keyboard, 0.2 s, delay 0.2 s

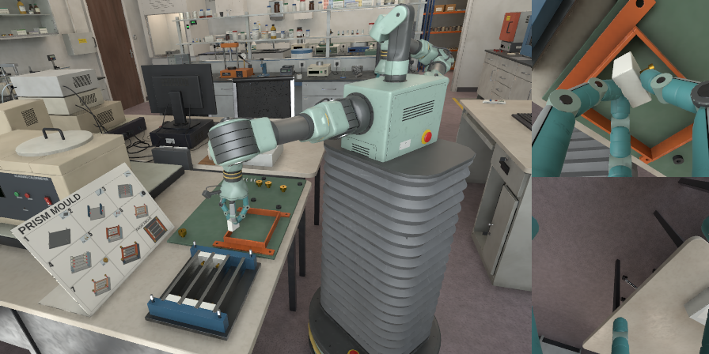R 490 319 1373, 0 100 0, -98 0 22, 142, tips 0 -82 147, 71 41 147, -71 41 147. L -135 591 884, -4 100 -5, -82 0 57, 11, tips 0 28 146, 6 -3 145, -5 -3 145. Base. Camera 692, -3 44 90, 100 6 0

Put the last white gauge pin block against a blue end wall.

L> r1 s24 q17 x1
